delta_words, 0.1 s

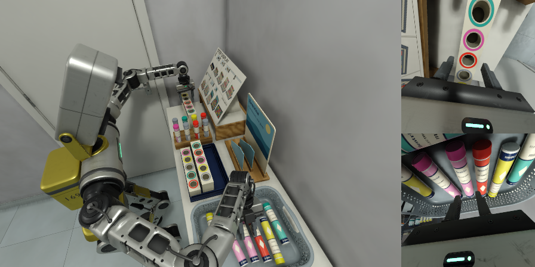R 115 705 198, 12 85 -52, 97 0 24, 34. L -136 645 971, 0 100 0, -96 0 -28, 64. Base. Camera 791, -5 70 71, 100 8 0

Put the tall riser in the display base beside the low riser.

R right 0 L down 27
